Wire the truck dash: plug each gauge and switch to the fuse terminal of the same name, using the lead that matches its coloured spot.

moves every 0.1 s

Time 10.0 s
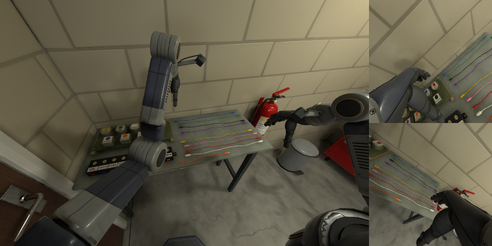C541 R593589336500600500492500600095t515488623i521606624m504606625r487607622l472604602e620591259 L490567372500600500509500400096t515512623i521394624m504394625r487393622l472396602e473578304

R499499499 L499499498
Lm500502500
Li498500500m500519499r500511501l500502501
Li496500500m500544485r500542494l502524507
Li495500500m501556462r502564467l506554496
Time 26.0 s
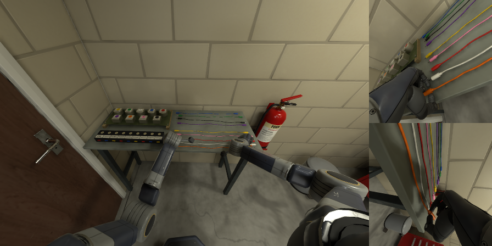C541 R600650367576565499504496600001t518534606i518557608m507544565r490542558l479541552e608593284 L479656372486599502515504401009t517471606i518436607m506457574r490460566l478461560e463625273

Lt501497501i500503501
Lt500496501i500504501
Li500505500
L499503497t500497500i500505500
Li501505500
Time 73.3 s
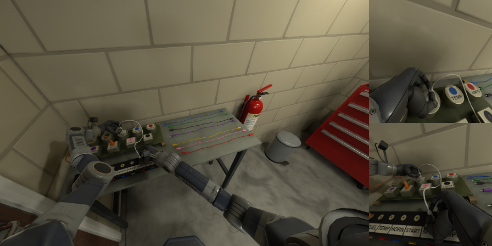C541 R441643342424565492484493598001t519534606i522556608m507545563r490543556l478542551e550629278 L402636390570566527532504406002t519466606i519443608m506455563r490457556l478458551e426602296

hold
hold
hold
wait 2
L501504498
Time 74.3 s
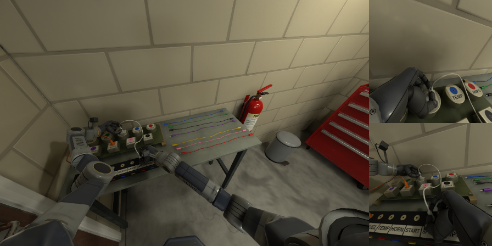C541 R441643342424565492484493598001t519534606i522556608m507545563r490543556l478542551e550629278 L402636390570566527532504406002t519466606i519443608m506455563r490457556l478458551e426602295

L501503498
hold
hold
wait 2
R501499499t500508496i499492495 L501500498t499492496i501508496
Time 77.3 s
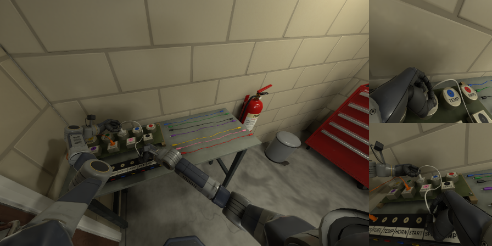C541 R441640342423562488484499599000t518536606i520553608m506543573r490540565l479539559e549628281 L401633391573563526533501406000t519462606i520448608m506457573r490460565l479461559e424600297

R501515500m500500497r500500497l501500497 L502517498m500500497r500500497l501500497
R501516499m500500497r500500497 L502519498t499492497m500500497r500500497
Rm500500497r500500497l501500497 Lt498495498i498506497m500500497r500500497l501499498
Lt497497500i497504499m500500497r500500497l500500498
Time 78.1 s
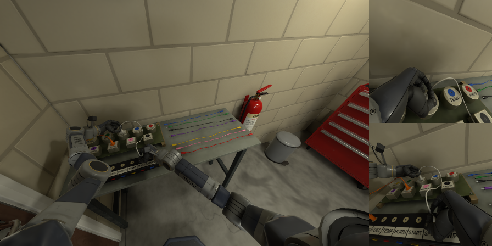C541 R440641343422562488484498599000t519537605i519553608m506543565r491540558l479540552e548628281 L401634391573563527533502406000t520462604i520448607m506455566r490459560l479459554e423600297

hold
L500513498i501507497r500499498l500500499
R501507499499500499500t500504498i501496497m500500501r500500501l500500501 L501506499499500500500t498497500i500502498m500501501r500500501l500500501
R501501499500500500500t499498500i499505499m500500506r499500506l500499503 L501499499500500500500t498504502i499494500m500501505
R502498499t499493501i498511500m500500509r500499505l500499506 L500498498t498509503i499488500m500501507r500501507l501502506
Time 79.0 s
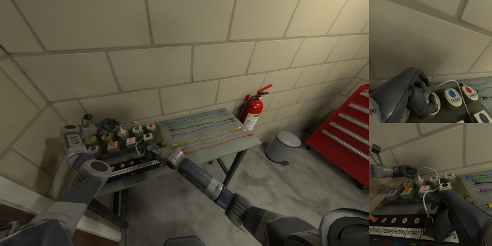C541 R445637342422562489484498599011t518528607i518565608m506543574r490540564l478539558e551628279 L399630388573563527533502406011t517472607i517435608m506457574r490460566l478461559e424600296

R513480501t500501500r500500502l500500502 L490480494i500501500
R508473501 L494479497
R506467501 L499478498
R518463504501499496500 L504475498500501502500
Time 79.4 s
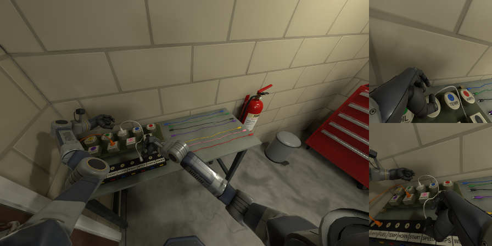C541 R449625343423563488484498599010t518529607i518565608m506543574r490540565l478539560e553627281 L397621387573563526533502406010t517471607i517435608m506457574r490460566l478461559e423598296

R534461508503498492500 L508471497501502504500
R547464512504497489500 L517470493500504509500
R555470515504497486500e522483522 L526472490500507514500
R558473516504496485500e525480522 L531476488500509516500e521504505
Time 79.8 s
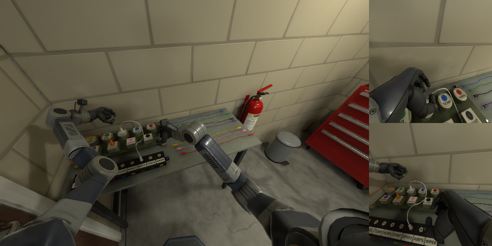C541 R470611349436576490480496598010t518529607i518565608m506543574r490540565l478539560e559621290 L404609384563574522525507403010t517471607i517435608m506457574r490460566l478461559e429599298

R558476516504496485500e525480520 L531481487499509517500
R559482516505497485500e526482514 L532485487499509518500
R561488516505497485500e527484509 L532488487500510518500
R562492516505496485500e527485506 L532492487500510518500
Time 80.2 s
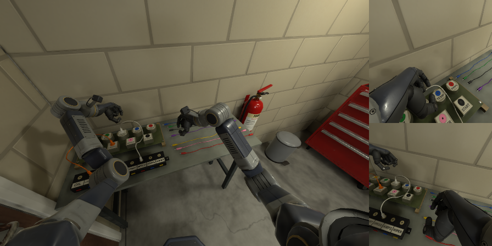C541 R497604357455589494474494596010t518529607i518565608m506543574r490540565l478539560e570613296 L417604379543589513509511401010t517471607i517435608m506457574r490460566l478461559e438602298

R561495517505496485500e526485504 L532494487500509518500
R561495517504497484500e525484503 L532494487499509518500
R561495516504497484500e525484501 L531494487499509517500
R561495516505497485500e525485499 L530496488500509516500
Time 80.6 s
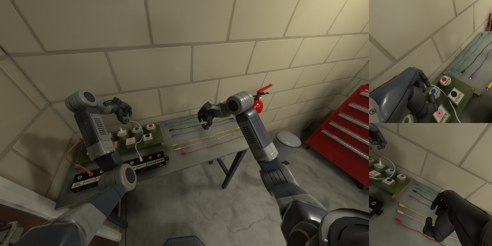C541 R525602365478597498467494594010t518529607i518565608m506543574r490540565l478539560e582607297 L430602373518598509492510401010t517471607i517435608m506457574r490460566l478461559e444606296

R560496516505497485500e523485498 L528496488500509515500
R557496516505497485500e521485497 L524496489499507514500
R554496515505497486500 L521496490499506513500
R547496513504497487500 L519497492500506511500
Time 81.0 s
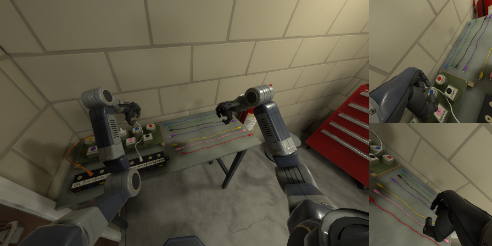C541 R551601373499600505462495592010t518529607i518565608m506543574r490540565l478539560e592601295 L440600369498600507480507402010t517471607i517435608m506457574r490460566l478461559e448609294

R540497510504498489500 L516498493500505509500
R531498508503499491500 L513498493500504507500
R523498506502499494500 L510498494500503506500
R512498503501499497500 L505499496
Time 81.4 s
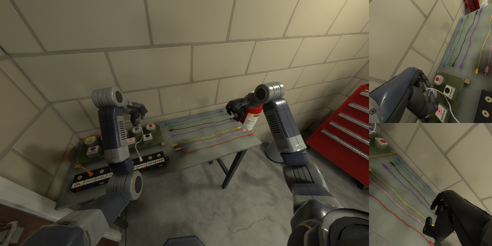C541 R564600376510599508459496591010t518529607i518565608m506543574r490540565l478539560e596598294 L445600367488599508474504403010t517471607i517435608m506457574r490460566l478461559e450610293

hold
hold
hold
R499499498
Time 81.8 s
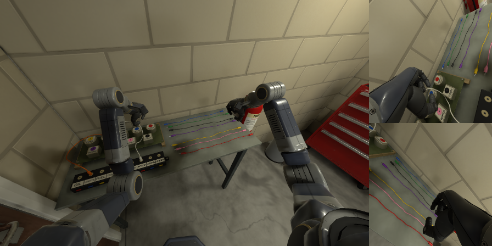C541 R565600376511599509459497591010t518529607i518565608m506543574r490540565l478539560e596597294 L445600367488599507474504404010t517471607i517435608m506457574r490460566l478461559e450610293

hold
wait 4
R498499499 L498500499
hold
hold
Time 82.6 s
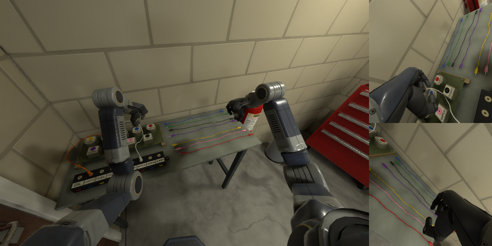C541 R564600376511599509459497591010t518529607i518565608m506543574r490540565l478539560e596597294 L445600367488599507474504404010t517471607i517435608m506457574r490460566l478461559e450610293

L499500499
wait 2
B499496502
B499487506
B498477510
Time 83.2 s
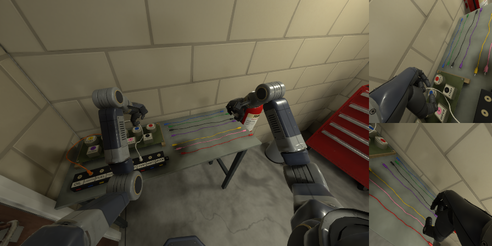C541 R565600376511599509459497591010t518529607i518565608m506543574r490540565l478539560e598597294 L445600367488599507474504404010t517471607i517435608m506457574r490460566l478461559e452610293

B497468514
B496459517
B496452520
B495447523
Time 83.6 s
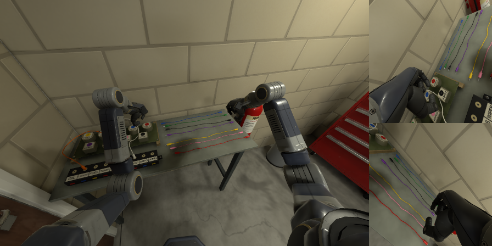C541 R565600376511599509459497591010t518529607i518565608m506543574r490540565l478539560e597597294 L445600367488599507474504404010t517471607i517435608m506457574r490460566l478461559e451610293

B495443525
B495440526
B495438527
B495438527
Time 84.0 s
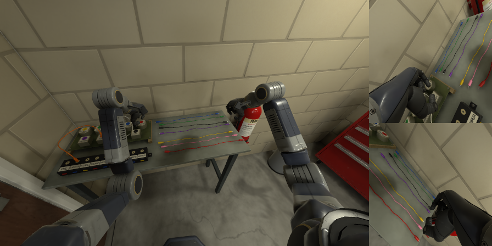C541 R565600377511599509459497591010t518529607i518565608m506543574r490540565l478539560e596597294 L445600367488599507474504404010t517471607i517435608m506457574r490460566l478461559e450610293

B495440526
B495444524
B496448523
B496454520
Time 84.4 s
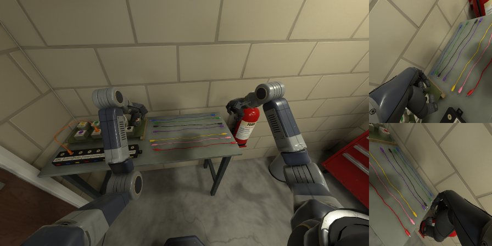C541 R564600377510599509459497591010t518529607i518565608m506543574r490540565l478539560e595597294 L444600367487599507474504404010t517471607i517435608m506457574r490460566l478461559e449610293

B496462517
B497470513
R497498498501500499500 B498479509
B499489505
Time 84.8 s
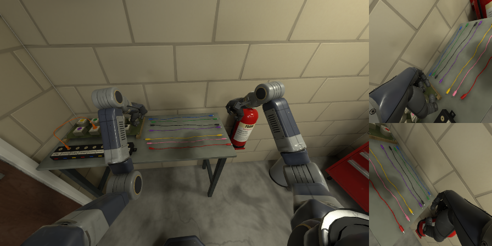C541 R564600377511599509459496591010t518529607i518565608m506543574r490540565l478539560e595597294 L444600367487599507474504404010t517471607i517435608m506457574r490460566l478461559e449610293

hold
hold
hold
hold
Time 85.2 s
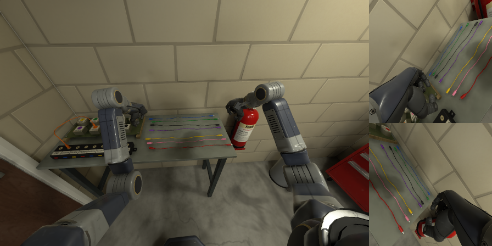C541 R564600376512599509459496591010t518529607i518565608m506543574r490540565l478539560e597598294 L445600367488599507474504404010t517471607i517435608m506457574r490460566l478461559e451610293

hold
hold
hold
hold
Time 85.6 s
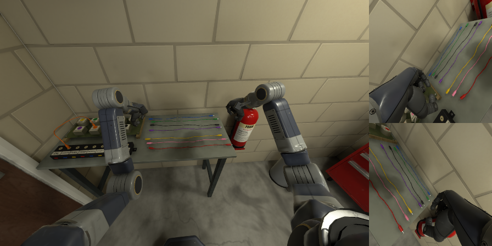C541 R564600376511599509459496591010t518529607i518565608m506543574r490540565l478539560e596598294 L445600367488599507474504404010t517471607i517435608m506457574r490460566l478461559e450610293

R501508497 L499509498500502500500
R504519496 L501520497500504500500
R507531494500501500500 L502531497500506500500
R510539493 L502541496500509500500
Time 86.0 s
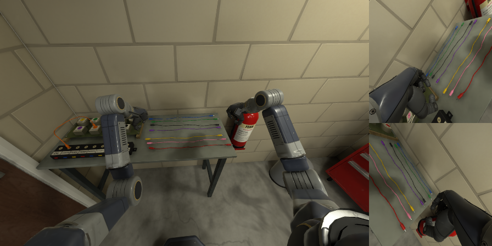C541 R567608375511599509459496591010t518529607i518565608m506543574r490540565l478539560e596603289 L446608366488599508468504405010t517471607i517435608m506457574r490460566l478461559e450615289

R512548492 L503550496500511500500
R512554492500501500500e494528472 L503555496500511500500
R509554493e492524474 L502555496500508500500
R507549495 L501550497501505499500
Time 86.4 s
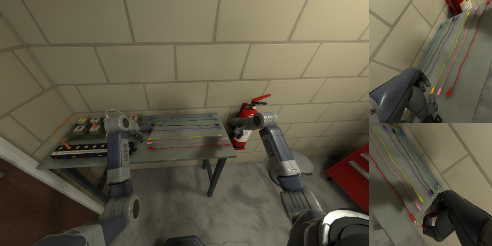C541 R572631373511599509460496592010t518529607i518565608m506543574r490540565l478539560e593615277 L447632365489599509454503411010t517471607i517435608m506457574r490460566l478461559e449625277

R503541497 L500541498
R500534498 L499534498500501500500
R500526499 L499526499
R500519499 L500519499
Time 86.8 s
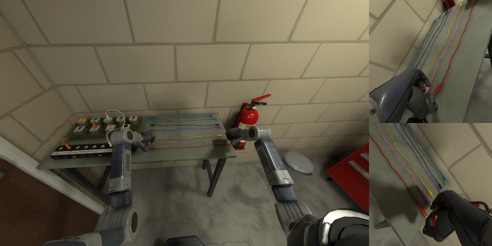C541 R573647372511599509460497592010t518529607i518565608m506543574r490540565l478539560e589621272 L447648365490599510452503412010t517471607i517435608m506457574r490460566l478461559e449629270

R499509499 L500510499
hold
hold
R500499499
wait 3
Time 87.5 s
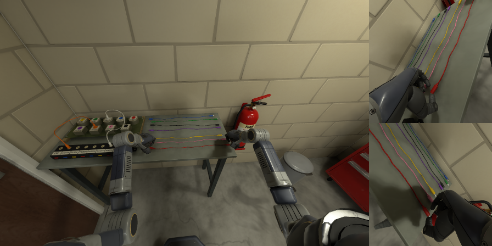C541 R573650372511599509460496592010t518529607i518565608m506543574r490540565l478539560e588622271 L447650365490599510452503412010t517471607i517435608m506457574r490460566l478461559e449629268

R499499499500504500500 L500499498500496500500
R498499498500508500500 L500499498500492500500
R497499498500512500500 L501499498501488500500
R498499498500515500500 L501499498501485500500
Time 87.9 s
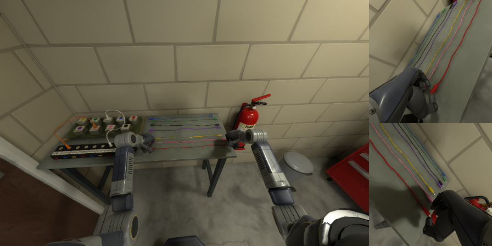C541 R572650372512599507471497596010t518529607i518565608m506543574r490540565l478539560e586623271 L447650365488599509462504407010t517471607i517435608m506457574r490460566l478461559e450630267

R498499498500515499500 L501500498500485500500
R498499498500513499500 L500500499500487500500
R498499499500510500500 L500500499500489500500
R499499499500508500500e500500502 L501499498500492500500
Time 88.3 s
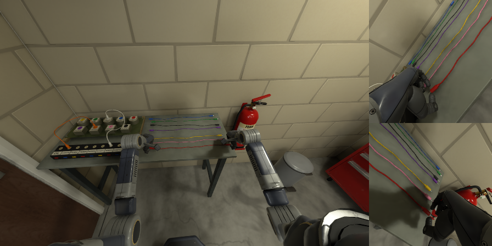C541 R572650371513599505490497599010t518529607i518565608m506543574r490540565l478539560e583625271 L448650364487599506482504402010t517471607i517435608m506457574r490460566l478461559e452631265

L500499498500496500500
hold
hold
hold
hold
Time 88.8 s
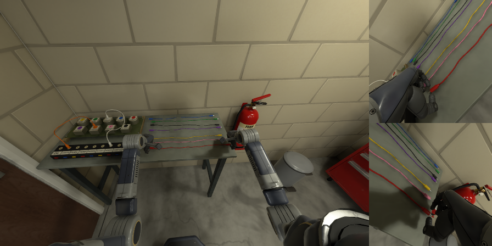C541 R572650371514599504494497600010t518529607i518565608m506543574r490540565l478539560e583624271 L448650364487599506486504401010t517471607i517435608m506457574r490460566l478461559e452631265

R497502503501501500500 L502502503
R495506506 L505505506
R495509506 L505508507
R497509505 L504509505
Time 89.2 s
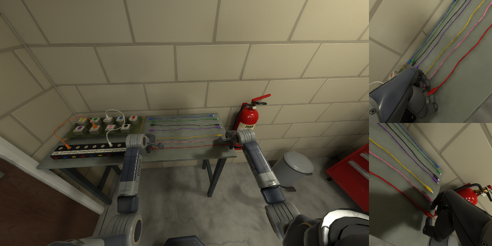C541 R570653374514599505495496600010t518529607i518565608m506543574r490540565l478539560e583624272 L450653367487599505485504401010t517471607i517435608m506457574r490460566l478461559e452630266

R498509502 L502509502
R499508500500500500500 L500509499
R499507499 L499507499
R499504499 L499505499
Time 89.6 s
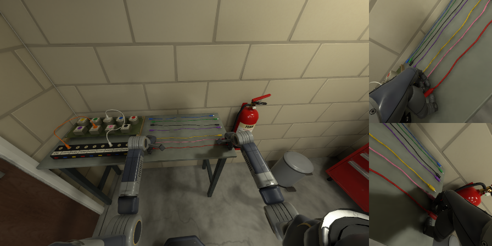C541 R570656375514599504495496600010t517529607i518565608m506543574r490540565l478539560e582625272 L450656368487599506485504401010t517471607i517435608m506457574r490460566l478461559e452630266

hold
R500502499
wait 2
R499501499t500504500i500495500 Lt500496500i501505500
L498502498
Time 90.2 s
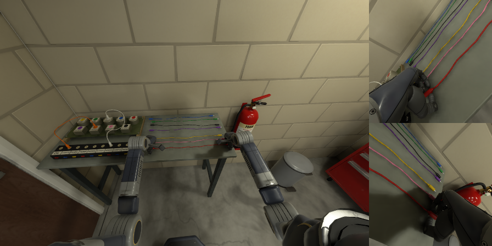C541 R570656375514599504495496600007t517531606i518563607m506543574r490540565l478539560e582625273 L450656368487599506485504401007t517469606i518438608m506457574r490460566l478461559e452630266

Li501505500
R500500498t500502500i500496500 Lt500498500i500505500
Rt500502500i500496500 Lt500498500i500505500
R499500499500500498500i500496500 L499501498500499502500
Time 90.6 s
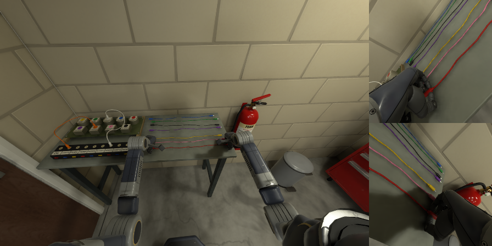C541 R570656375514599504495496600001t517534606i518558607m506543574r490540565l478539560e582625272 L450656368487599506486504401002t517466606i518443608m507457574r490460566l478461559e452630265

R499500499500501490500t500499500i500500501 L500501498501499510500t500501500i500501500
R499500498500501481500t500501499i500499499m500500499l501500499 L500501498502499519500t500498498i500502498m500500497r500500498l501499498
R499500498501501476500t501502499i501498499m500500497r500500497l501500497 L500501498503499523500r500500497
R498500499501501476500 L500501498503499524500t501496499i501503499m500500497l501500497
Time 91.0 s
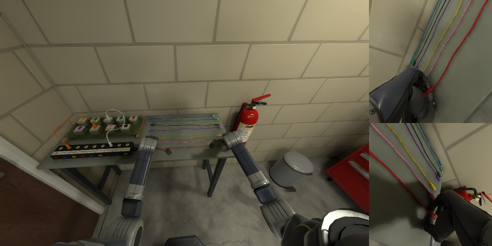C541 R571656375541591505495496600001t517534605i519558607m506543572r490540564l479539558e580625274 L449656367460591509486504401001t517466605i519443607m507457571r490460564l479460558e454631264

R498500499501501476500t500503499i500497499m500500497r500500497e496496510 L501500499503500524500m500500497r500500497l500500498
R499500499501501475500t500503499m500500497r500500497l501500497 L500501499503500524500
R499500499501501475500m500500497 L500502499504499524500t500498499m500500497r500500497l500500498
R499499499501500477500m500500497r500500497 L501501499504499523500
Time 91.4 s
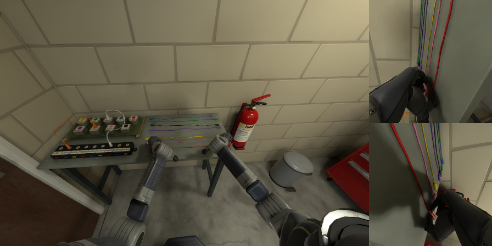C541 R571655375571570506495497600001t517535605i518558607m507543568r491540561l479539555e577624278 L448655368431571513486504401001t518465605i519443607m507456568r490460561l479460555e455631263

R498493500501500486500m500500497r500501498l500501498 L501494498502499515500m500500497r500500497l500499498
R496484500 L502486498
R495473499 L504474499
R494463499501501501500i501496499m500501498r499501499l500501499 L507464498501500499500m500499498r499499499l500499498
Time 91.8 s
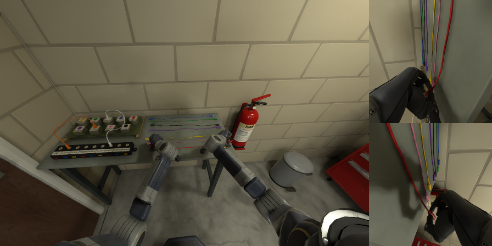C541 R570647374576565506495496600001t517535606i518558607m507543566r491540559l479540553e577623280 L450647367425564513486504401001t518465606i519443608m507456566r490460558l478459554e456631263

R495452504502502505500e505486519 L508453500502499495500t500497499i500505498
R497444508503502509500e506482524 L509446502502497492500
R499439511505503511500t501503499r500501499l500501499e504479526 L509441504503496490500r500498499
R500438513506504512500e501476527 L509439505505495488500
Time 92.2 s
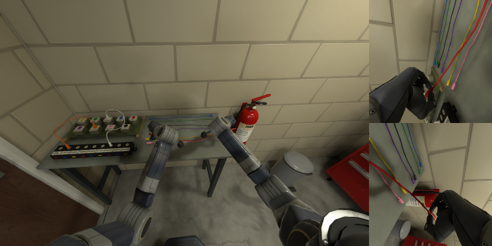C541 R569622379567574507501490599001t518535606i519557608m507544564r490541558l478541553e579615290 L454623369433573513492510401001t517466606i518443608m507456564r490458557l478459552e460626272

R499441515507505515500e499474528 L511440506506494486500e520475530
R498447517508506519500 L515446507506493483500
R496464521510507522500 L521462508507492480500
R494481523511508524500 L525479508508490477500
